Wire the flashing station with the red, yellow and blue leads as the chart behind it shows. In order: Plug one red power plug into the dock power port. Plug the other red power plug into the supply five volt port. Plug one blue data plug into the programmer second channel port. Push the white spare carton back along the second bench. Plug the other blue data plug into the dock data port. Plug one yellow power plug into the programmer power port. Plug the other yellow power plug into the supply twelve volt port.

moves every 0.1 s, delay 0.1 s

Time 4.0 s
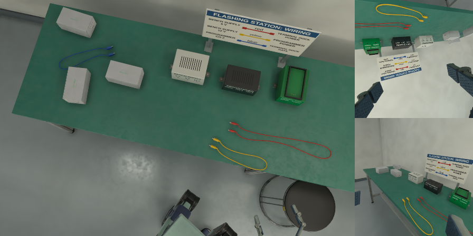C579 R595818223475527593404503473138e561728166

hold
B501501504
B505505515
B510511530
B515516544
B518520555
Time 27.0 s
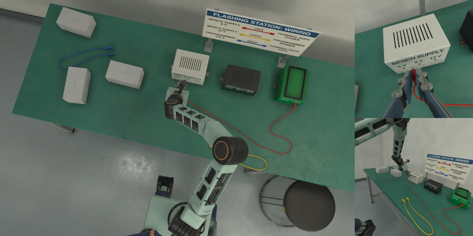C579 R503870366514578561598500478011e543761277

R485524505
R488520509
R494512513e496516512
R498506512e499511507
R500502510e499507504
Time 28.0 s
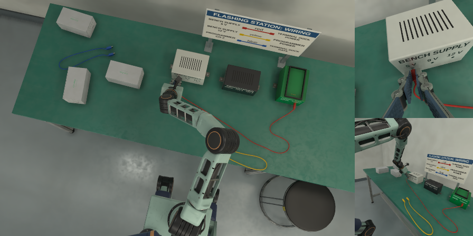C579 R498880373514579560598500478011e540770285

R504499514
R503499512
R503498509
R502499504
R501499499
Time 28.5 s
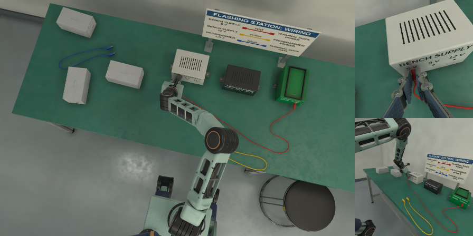C579 R498880375513579559598500478011e539771285

R500499498
hold
hold
R500499499500500500516
hold
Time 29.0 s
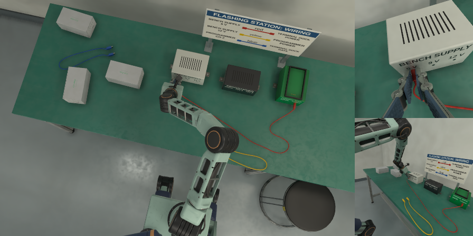C579 R498880375514578561598500478011e539771285

R500500499
hold
R499497497
R498489491
R497478486e503483489
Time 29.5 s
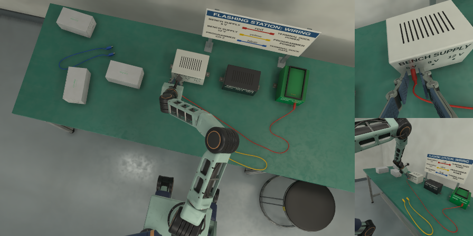C579 R498880374514578561598500478027e539770284

R495468481e502474483
R495461480e499468478
R496457481e498466475
R497461485e497471477
R497470490e497479482
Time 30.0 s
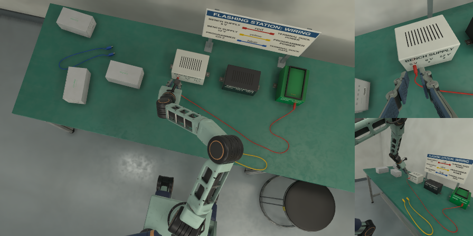C579 R496862365513578562598500478027e540755274

R498482495
hold
R500499500
R500500500
hold
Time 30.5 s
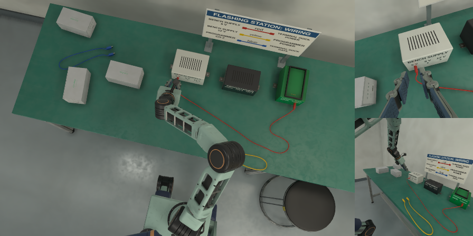C579 R495853362514578561598500478027e539749269

hold
B501503500
B503506500
B504510500
B505513500
B506516500
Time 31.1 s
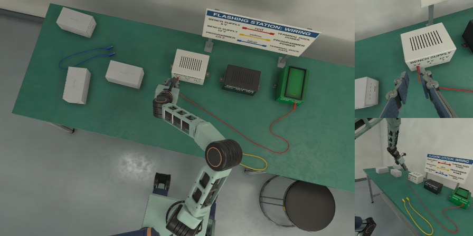C579 R493853364514578561598500478027e537749270

B507518500
B508521500
B510524500
B511527500
B512528500
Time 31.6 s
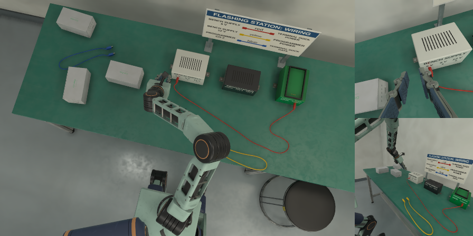C579 R483853370514578561598500478027e528749277

B512531500
B513533500
B514535500
B514536500
B514537500
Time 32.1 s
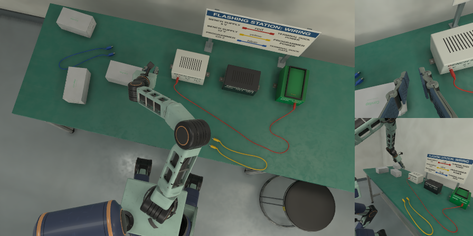C579 R467853381514578561598500478027e513749287

B515538500
B516539500
B516539500
B516540500
B516540500
